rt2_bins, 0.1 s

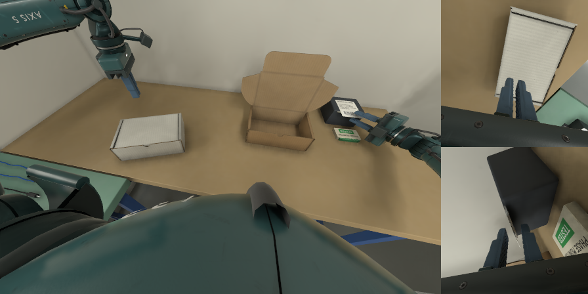R 677 -398 75, 76 63 -16, -18 -3 -98, 22. L 453 385 200, 2 1 -100, -92 -40 -2, 6. Base. Head 14 52. Camera 103 18 460, 60 15 -78, 24 -97 0

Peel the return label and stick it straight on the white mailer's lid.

0 128 128 128 128 128 128 255 128 128 128 128 128 128 236 128 128 128 128 128
